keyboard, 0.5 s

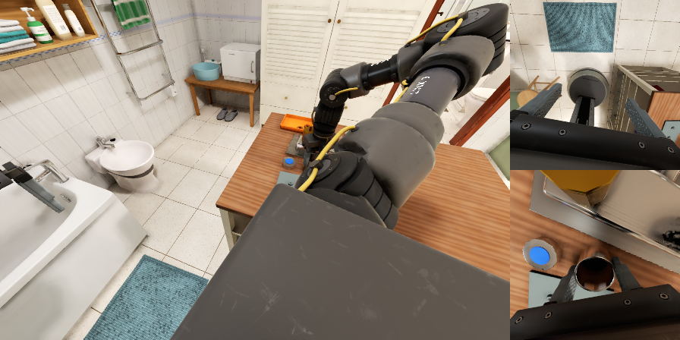R 228 504 535, 0 100 0, 98 0 22, 57. L -354 258 121, 0 100 0, 52 0 86, 110. Base. Head -59 46. Camera 542, 0 72 70, 100 0 0

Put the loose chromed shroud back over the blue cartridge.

R> a1 r68 w5 x10
